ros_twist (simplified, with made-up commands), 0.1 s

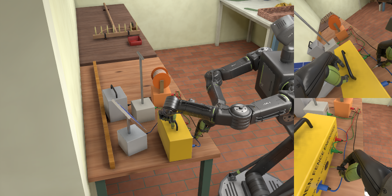R 467 95 877, 45 31 -84, 5 -94 -32, 1, tips 14 36 124, 16 59 125, 7 45 63, -10 43 56, -22 42 51. L 608 116 982, -9 -3 -100, -21 98 -1, 16, tips 15 -25 124, 15 -69 126, 7 -43 74, -10 -41 66, -21 -39 59. Base. Camera 723 1314 1891, 0 -85 -53, -100 2 -3

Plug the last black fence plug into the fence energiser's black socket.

right_twist: {linear: {x: 0.010, y: -0.001, z: -0.002}, angular: {x: -0.02, y: -0.09, z: -0.12}}
right_gripper: {position: 0.000}
right_thumb: {thumb_x: 0.000, thumb_y: 0.000, thumb_z: 0.000}
right_index: {index_x: 0.000, index_y: 0.000, index_z: 0.000}
right_middle: {middle_x: 0.000, middle_y: 0.000, middle_z: 0.000}
right_ring: {ring_x: 0.000, ring_y: 0.000, ring_z: 0.000}
right_little: {little_x: 0.000, little_y: 0.000, little_z: 0.000}
left_twist: {linear: {x: 0.000, y: 0.000, z: 0.000}, angular: {x: 0.00, y: 0.00, z: 0.00}}
left_gripper: {position: 0.016}
left_thumb: {thumb_x: 0.000, thumb_y: 0.000, thumb_z: 0.000}
left_index: {index_x: 0.000, index_y: 0.000, index_z: 0.000}
left_middle: {middle_x: 0.000, middle_y: 0.000, middle_z: 0.000}
left_ring: {ring_x: 0.000, ring_y: 0.000, ring_z: 0.000}
left_little: {little_x: 0.000, little_y: 0.000, little_z: 0.000}
cmd_vel: {linear: {x: 0.000, y: 0.000}, angular: {z: 0.00}}
